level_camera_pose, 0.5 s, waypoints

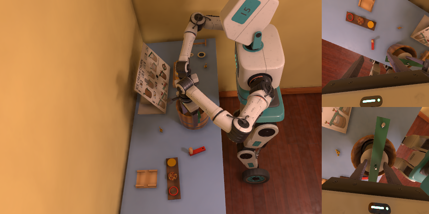R -43 1388 1075, 12 99 -7, 98 -10 19, 62. L -56 1254 847, 0 100 0, -48 0 88, 90. Base. Camera 1590, -13 79 59, 99 16 0
R489847519512599493598490519062 L486813462500600500452500588090 B500500500

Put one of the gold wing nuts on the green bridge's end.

R487832534510599494599490506062
